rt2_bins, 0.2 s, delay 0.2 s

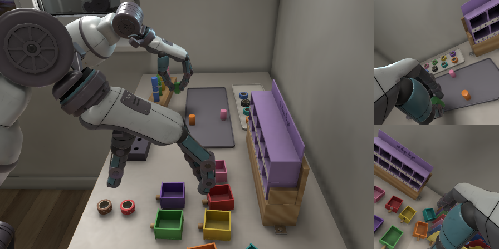R 684 -154 228, 0 0 -100, 100 0 0, 119, tips 21 -14 152, 30 130 154, 6 130 155. L 677 394 128, 4 1 -100, -97 -25 -4, 12, tips 22 -42 153, 34 -72 154, 9 -75 155. Base. Camera 752 -498 554, -4 83 -55, 100 2 -4

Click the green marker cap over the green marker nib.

0 128 128 128 128 128 128 0 128 128 128 128 128 128 128 128 128 111 157 136 128 127 129 255 128 128 128 128 128 128 128 128 128 128 128 128
